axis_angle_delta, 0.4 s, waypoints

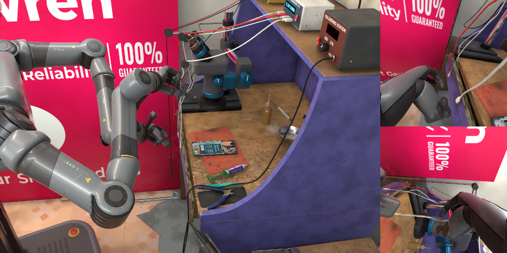R 601 -57 311, 83 -10 -56, 23 96 18, 9, tips 17 29 124, 25 65 125, 6 44 75, -13 40 67. L 558 -27 81, 69 -25 -68, -14 -97 21, 10, tips 17 -28 107, 26 -65 109, 6 -44 75, -13 -40 67. Base. Camera 184 -990 887, 35 73 -58, 90 -43 0

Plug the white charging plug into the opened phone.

right gripper: 0.0; thumb: 0.0 0.7 0.0; index: 0.0 -0.7 0.0; middle: 0.0 0.0 0.0; ring: 0.0 0.0 0.1
left position: 0.0 0.0 0.0; rotation: -0.93 0.36 0.10 0.6; gripper: 1.0; thumb: 0.0 0.0 0.0; index: 0.0 0.0 0.0; middle: 0.0 0.0 0.0; ring: 0.0 0.0 0.0
base: 0.0 0.0 0.0
